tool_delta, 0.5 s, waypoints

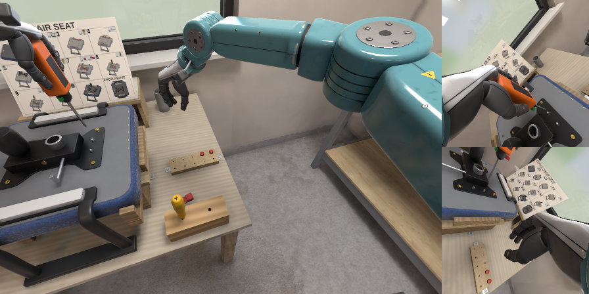R -125 329 460, 0 100 0, -83 0 55, 26, tips 15 26 124, 23 67 125, 6 67 125. L -380 214 402, -3 100 2, 18 2 -98, 35, tips 18 -20 124, 25 -71 126, 7 -70 125. Base. Camera 646, 0 75 67, 100 0 0

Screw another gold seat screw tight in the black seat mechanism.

R500501500500500498501t500500500i500500500m500499500 L496451537501500506485t505457482i496523492m499520491 B500500500
